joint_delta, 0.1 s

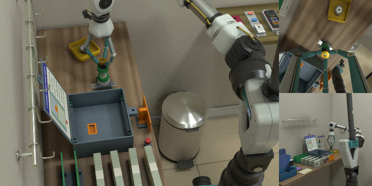R joints 114 60 -90 91 -81 105 19, 544 -314 141, 0 0 -100, -97 -23 0, 25, tips 0 -20 199, 16 9 199, -16 9 199. Torso joints 250. Base. Camera 495 790 1276, -5 -64 -77, -100 4 4

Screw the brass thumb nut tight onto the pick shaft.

R507501484500505491854485t500505498i494497498m507496498 T502 B500500500
